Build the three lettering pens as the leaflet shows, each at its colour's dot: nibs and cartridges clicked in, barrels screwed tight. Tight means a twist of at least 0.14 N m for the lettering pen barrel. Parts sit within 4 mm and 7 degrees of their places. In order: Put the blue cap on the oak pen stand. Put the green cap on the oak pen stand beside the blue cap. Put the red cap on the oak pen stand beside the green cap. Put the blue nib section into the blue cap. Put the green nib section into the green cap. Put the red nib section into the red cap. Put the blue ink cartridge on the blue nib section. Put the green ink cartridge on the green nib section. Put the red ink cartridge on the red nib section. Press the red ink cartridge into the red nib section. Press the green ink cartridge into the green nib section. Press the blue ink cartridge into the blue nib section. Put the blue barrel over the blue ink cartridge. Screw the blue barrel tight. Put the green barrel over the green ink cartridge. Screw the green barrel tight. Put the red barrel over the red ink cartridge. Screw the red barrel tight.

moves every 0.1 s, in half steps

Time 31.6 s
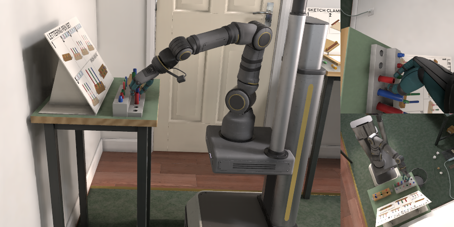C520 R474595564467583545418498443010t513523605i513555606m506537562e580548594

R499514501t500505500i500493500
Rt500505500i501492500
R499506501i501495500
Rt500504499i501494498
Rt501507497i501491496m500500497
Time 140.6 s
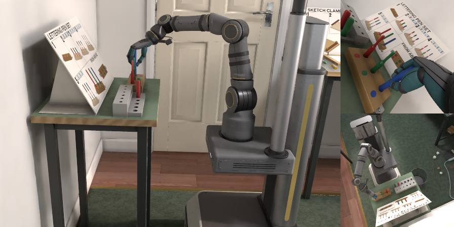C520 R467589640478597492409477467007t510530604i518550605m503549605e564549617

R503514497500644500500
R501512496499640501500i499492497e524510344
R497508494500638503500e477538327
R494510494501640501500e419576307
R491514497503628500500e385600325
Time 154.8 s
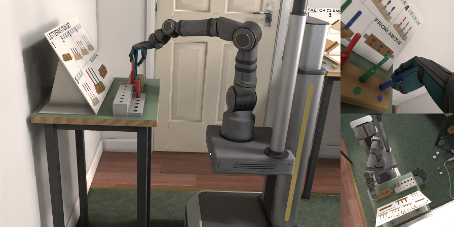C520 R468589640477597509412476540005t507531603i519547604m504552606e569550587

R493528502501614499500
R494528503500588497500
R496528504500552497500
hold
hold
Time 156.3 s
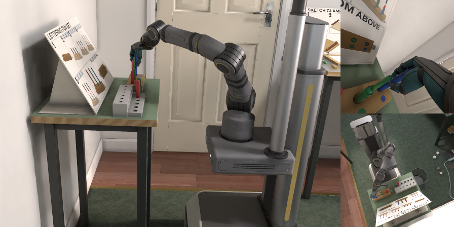C520 R467588640487597521448475582012t508527604i519551605m503553606e553564567

R500488503500484500500t503494500i499506500
R500486503500478500500t504495501m500503500
R501490501500482500500
R500494503t502499500m500499499
hold
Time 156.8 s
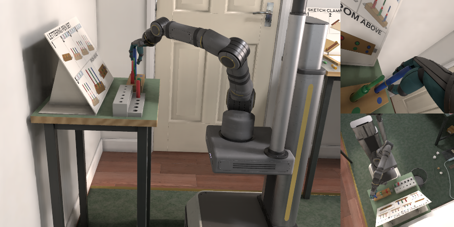C520 R467585640485597519439475575023t512522604i518557605m503558606e556560570

R499502501t501500500
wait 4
R499504501
hold
hold
R499482501
R499458501
R499434501
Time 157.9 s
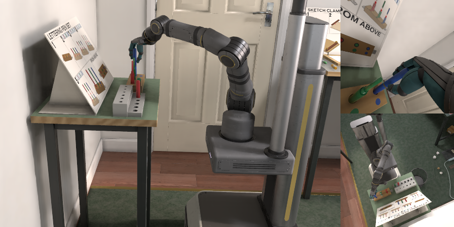C520 R467582641485597519439475575022t512522604i518557605m503557605e556560571

R501426499499498499500
R502430483
R506442467499494499500t500499500i500501500m500501500e504496504
R505462457500482497500
R506480456498468493500
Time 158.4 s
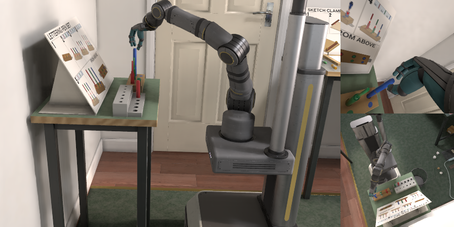C520 R468568636485597518436476573024t512521604i518557605m503558605e557558573

R506492459497460492500
R506498456497456492500
R507500452497456492500
R509502445498454490500
R508504442497454489500
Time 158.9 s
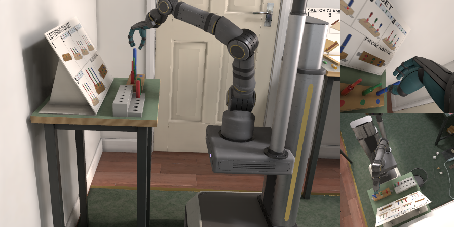C520 R469567626486598512416482550024t512521604i518558605m503558605e565554578

R508504439497454489500
R510504438496456490500
R508502436496456490500
R508502436496456490500e515492519
R507502438497454492500
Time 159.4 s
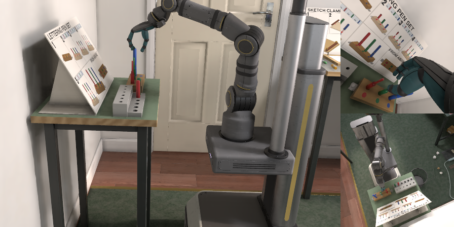C520 R471567613490599506403489521024t512521604i518558605m503558605e571551582

R508504439497454492500
R508506439496454490500
R507512443497454489500
R506516448497454489500
R506520453498454490500
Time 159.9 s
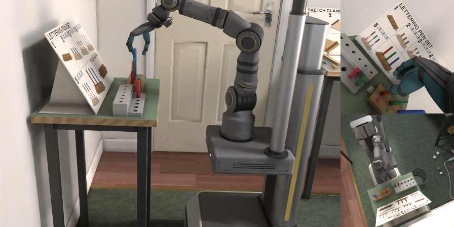C520 R473568600496600502401496488024t512521604i518558605m503558605e572549588

R505530457496458490500
R505552457496468493500
R506576456497480494500
R505586466e516506471
R505578480
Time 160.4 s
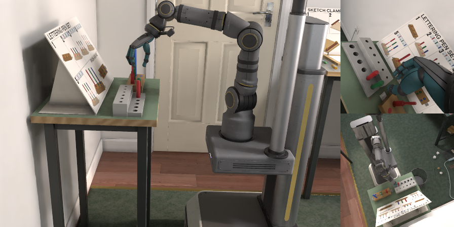C520 R474579591500600500406500467024t512521604i518558605m503558605e573549590

R501554493
hold
hold
hold
hold
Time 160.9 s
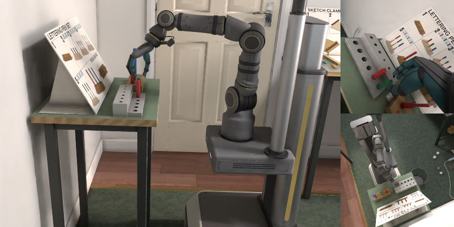C520 R475585589500600500406500467024t512521604i518558605m503558605e575549587

R499516501
R497530503501498501500
R497538503
R499536501t500503500i500499500m500498500
R499526501t500505500i500497500m500496500
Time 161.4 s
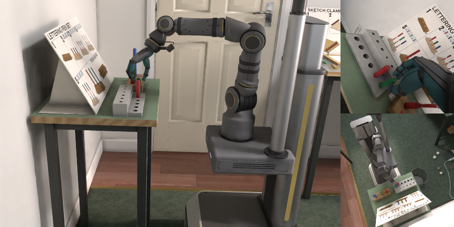C520 R474591590500600501406500466022t512522604i518557605m503557605e575549587

R499518501m500496500
Rt500504500i500497500m500496500
Rt500504500i500497500m500496500
Rt500504500m500496500
Rt500504500i500497500m500496500
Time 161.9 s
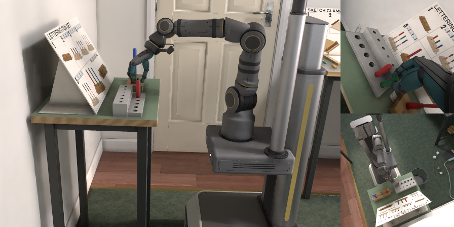C520 R474592590500600501406500466011t512528604i518553605m503551605e575549588

Rt500504500i500497500m500495500
Rt500499500i500502500m500495500
Rt500502499i499500500m500500499
Rt501506498i499497499m500500499
Rt501510497i500495499m500500499
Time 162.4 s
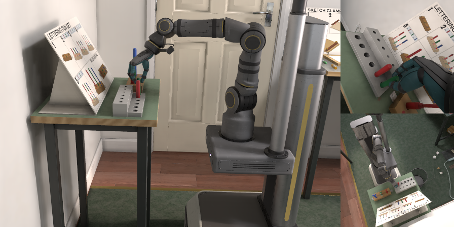C520 R474592590500600501406500466009t513529604i517553605m503549605e575549588

Rt500505499i500497500
R500490500t500506498i500496499m500498499
R500470500t500506498
R499442501
R499416501
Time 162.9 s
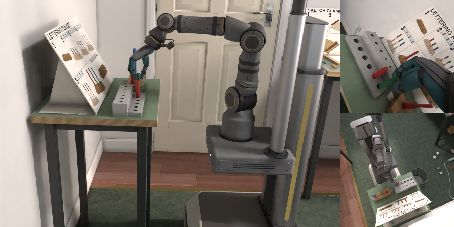C520 R474586590500600501406500466008t513530604i518552605m503549605e575549588

R499394504e481496517
R497378509
R494378527499500499500t500507498i500495498m501497499
R490388554499498499500t500508498i499494498
R484412587497496500500t500509497
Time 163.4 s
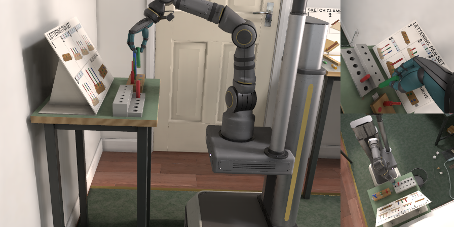C520 R473562594501600501406501465008t513530604i518552605m504549605e569548597

R479440615499492501500i499494498
R475470631499490501500m500497499
R472494636499490501500t501509497
R473510627499492499500
R479518604
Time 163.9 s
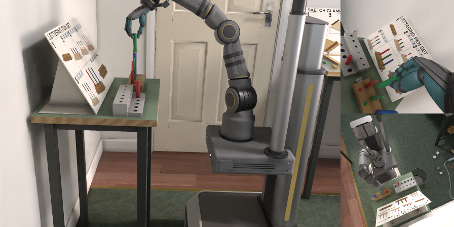C520 R468556620500600499408500460007t513530604i517552605m504549605e557551622

R485518571
R492514537500498500500
hold
hold
R500502500
hold
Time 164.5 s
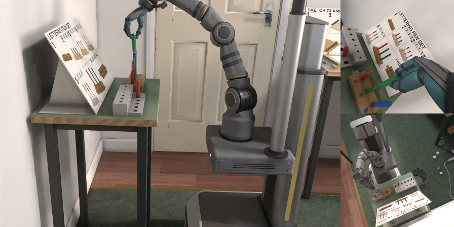C520 R467558627500600499409500459007t513530604i517552605m504549605e554554627

hold
R501510501500500503500
R503520500
R503526500500500506500
R503528500500500506500
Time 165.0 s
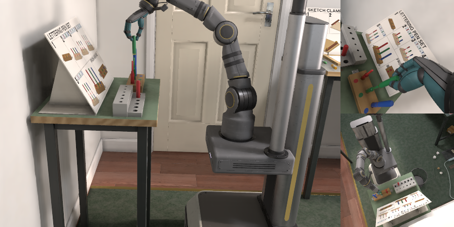C520 R467560627498600499409498459007t513530604i517552605m504549605e556553626

R501532501499494504500e523494502
R500538500499488501500e514500511
R499544501500478500500e503508523
R499544501500470500500
R500546500500464500500
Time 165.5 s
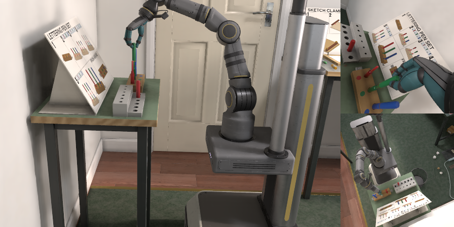C520 R467568627497600499415497447007t513530604i517552605m504549605e560553628

R499546501500460500500
R499540499500460500500
R499530501500460500500
R500520500500466500500
R499514501500474500500
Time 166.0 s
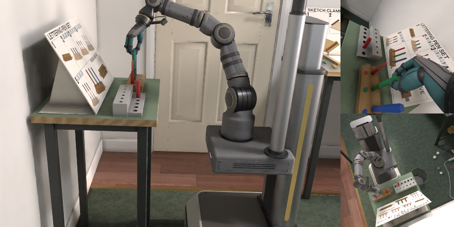C520 R467574627497600498433497426007t513530604i517552605m504549605e555557635

R500510500499484499500t500509497i500493498
hold
hold
hold
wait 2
Rt500504499i500497499m500498499
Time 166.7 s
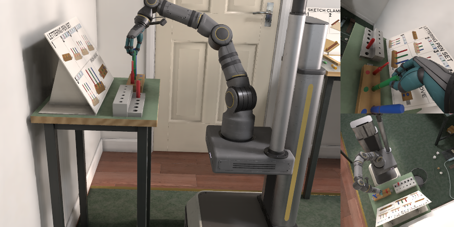C520 R467575627498600497436496423007t512530604i518552605m504549605e553559636

Rt501500500i500499500m500499500
Rt500499500i500501500m500501500
Rt500499500i500502500m500502500
Rt500498500i500503500m500503500
Rt500497500i500503500m500504500
Rt500494500i500506500m500507500
Rt500494500i500504500
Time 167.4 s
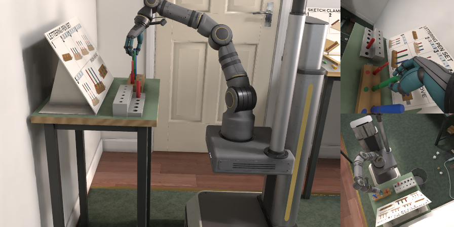C520 R467575627498600497436497423019t513524604i518558605m503555605e553559636

Ri500501500
hold
R499508499503498500500
R497514497504496498500
R497526497503492500500
R497536500497488503500
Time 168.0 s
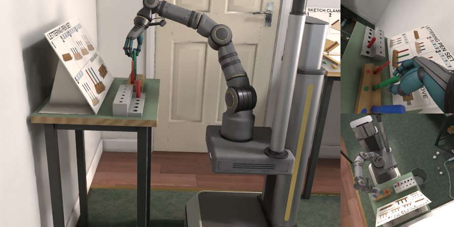C520 R467576627498600499438498422023t513521604i518558605m503557605e553559636

R500544503487486507500
R502548504480486512500
R503546506476486516500
R503540506475488518500
R502532504478490515500t500505500i500496500m500496500
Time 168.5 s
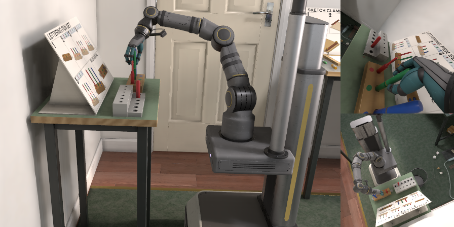C520 R467585627490599486447483417023t513521604i518558605m503557605e557561642

R501524501
R500516500i500496500m500496500
Rt500504500i500496500m500495500
Rt500504500i500496500
Rt500499500i500496500m500495500
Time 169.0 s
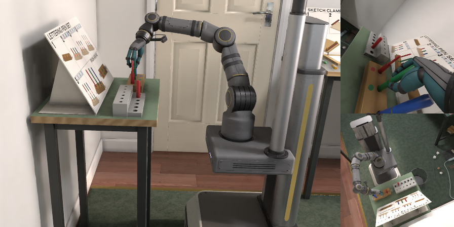C520 R467588627487597480450476417012t513527605i518552605m503551605e559563645

Ri500501500m500495500
Rm500495500
Rm500497500
Rt500506499i499496499m500499499
Rt501511497i499492498m500498498
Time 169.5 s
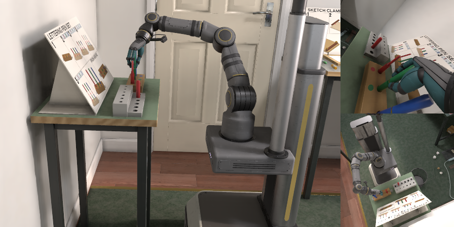C520 R467587627487597480450476417010t513527604i518551605m503547605e559563645

Rt501514495i499490497m500497497
R500506500500504500500t501513496m500496498
R500512500500526500500
R501518499500552500500
R503518497500584500500e591436421
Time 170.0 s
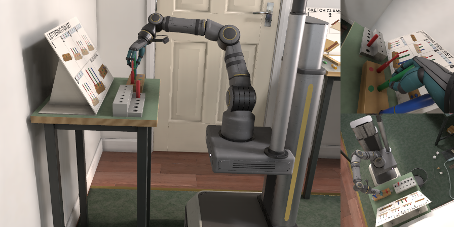C520 R467588627484597482436476427007t512528604i517550605m503546605e563560643

R503518497500608500500e602434396
R500520497500620500500e595446389
R500522497500622500500e574462393
R498520496500614500500e547472401
R497520494500604500500e523480412
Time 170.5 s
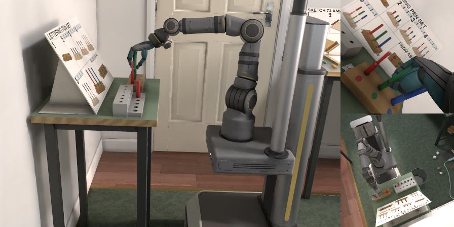C520 R468588627476597500403476497007t513529604i518551605m503546605e581550622

R494522494500596500500e503486436
R494524494501594499500e482492461
R494522497501606499500e455494469
R493522499503620500500e427494458
R492522500501616501500e412496441
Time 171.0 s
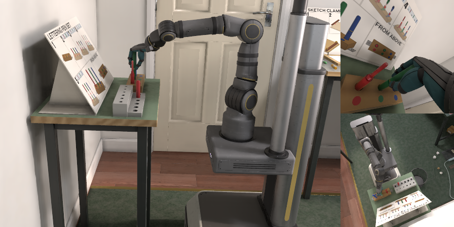C520 R467588626482597515426477563006t512529604i518550605m503546605e576547613

R494518500503594503500
R496508502504538501500
R499496504503482500500e517502543
R500496506501424499500e558514624
R502498507501386499500
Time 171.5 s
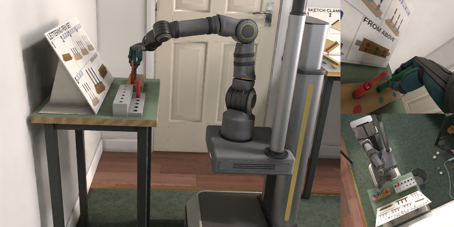C520 R467587627482597517429475566007t512529604i518550605m503546605e572548613

R500504508500366497500
R500504508500358500500e533598697
R499502507500358500500
R496502507500356503500
R493506507500356500500
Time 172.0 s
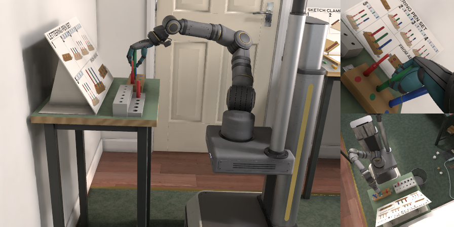C520 R467586627477597495406477476007t512529604i518550605m503546605e577567652

R493510507500358500500
R494512506499374499500
R497512503497402500500
R499518501497460500500e453532503
R501522499499520501500e527504509
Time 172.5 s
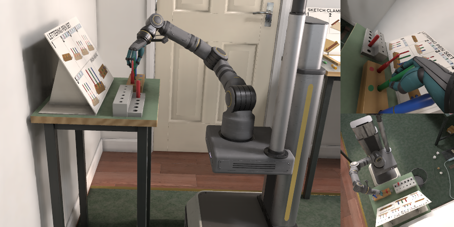C520 R466588627486597481442476422007t512529604i518550605m503546605e554587662

R503520500500578500500e596464506
R504516498501614501500e630414477
R503514497500634500500e637368429
R503516494499642501500e614340371
R500518494499644501500e572340328
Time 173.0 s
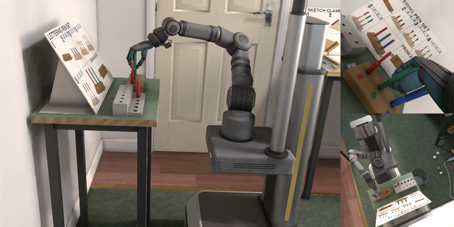C520 R467588627476597498403476490007t512529604i518550605m503546605e576569654

R497520494499644501500e522360303
R494520494501644501500
R493520496501640501500
R493522499501624501500
R494520500501598501500
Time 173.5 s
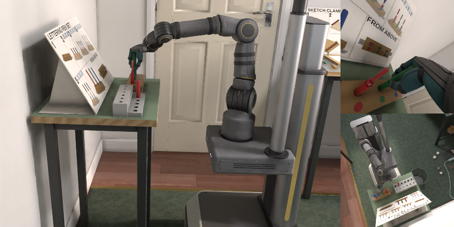C520 R467588627484597518437476573007t512529604i518550605m503546605e572548616

R496508502503540500500
R499498501503482500500
R500496506501424499500
R502496507500388500500
R502498507500366500500
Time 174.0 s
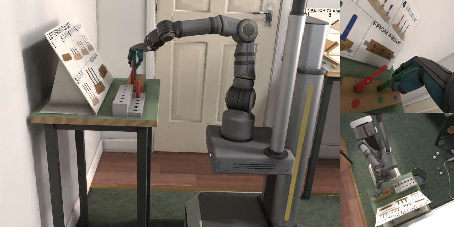C520 R467587627480597513418476552007t512529604i518550605m503546605e574549623

R502498507500358500500e535602696
R500500508501356501500
R497502509500356503500
R495506509499356501500
R493508507499358499500
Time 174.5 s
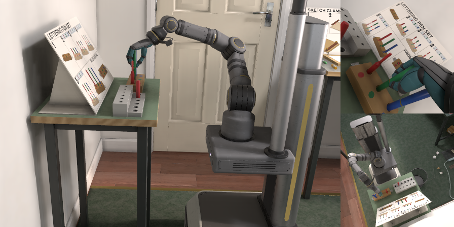C520 R467587627478597491413477457007t512529604i518550605m503546605e572575659

R493510504499374499500
R496510502497398500500e378564497
R497506500499436501500
R500504500499468501500
hold
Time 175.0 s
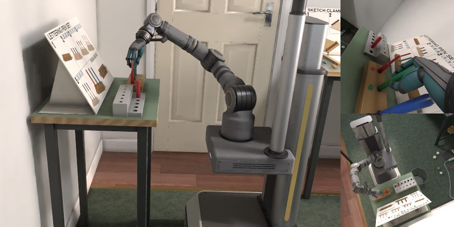C520 R466588627487597480449476417007t512529604i518550605m503546605e551589662

Rt501509497i500493498m501498499
Rt501507498i500494498
hold
hold
hold
R500512500500524500500
